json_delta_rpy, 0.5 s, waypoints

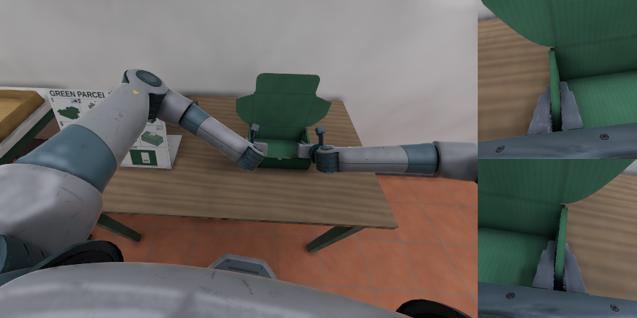R 687 -192 25, 78 7 -62, 10 -100 1, 9. L 665 52 28, 80 9 -60, 10 -99 -1, 10. Base. Head 9 54. Camera 122 11 642, 58 9 -81, 16 -99 0

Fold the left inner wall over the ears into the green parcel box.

{"right": {"position": {"x": 0.3, "y": -0.8, "z": -1.9}, "rotation": {"roll": -0.1, "pitch": -1.9, "yaw": 0.6}, "grip": 0.03}, "left": {"position": {"x": 1.8, "y": 3.4, "z": -25.0}, "rotation": {"roll": 0.5, "pitch": -0.7, "yaw": 1.2}, "grip": 0.07}, "base": {"forward": 0.1, "left": 0.0, "turn_left": 0.0}, "head": {"pan": -0.1, "tilt": 0.0}}
